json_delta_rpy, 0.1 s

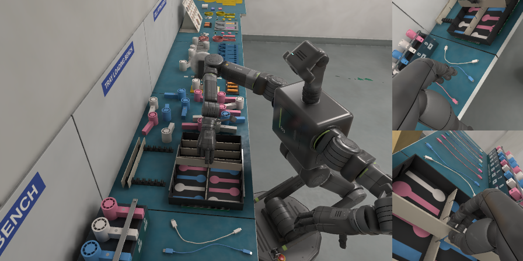R 428 -56 874, 11 16 -98, 38 90 19, 0, tips 15 40 124, 24 53 125, 6 53 126, -10 43 56, -22 42 51. L 277 441 1030, 0 0 -100, -62 78 0, 96, tips 15 12 123, 21 -106 124, 4 -106 125, -13 -107 122, -28 -104 102. Base. Camera 727 725 1736, -23 -74 -64, -96 29 0

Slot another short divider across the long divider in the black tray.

{"right": {"position": {"x": -1.0, "y": 0.3, "z": -1.4}, "rotation": {"roll": 0.1, "pitch": 0.5, "yaw": 0.0}}}
